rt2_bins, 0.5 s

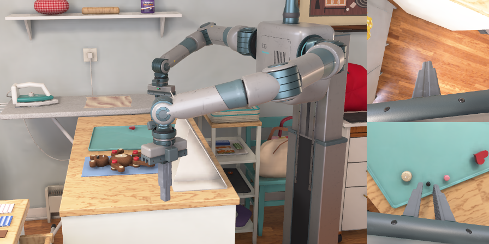R 332 -590 53, 0 0 -100, 58 -81 0, 24. L 755 329 110, 0 0 -100, -99 -15 0, 0. Base. Camera 1329 1540 736, -44 -85 -29, -89 46 -1

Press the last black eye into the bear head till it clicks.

0 128 127 105 128 128 128 208 128 128 128 128 128 128 255 128 128 128
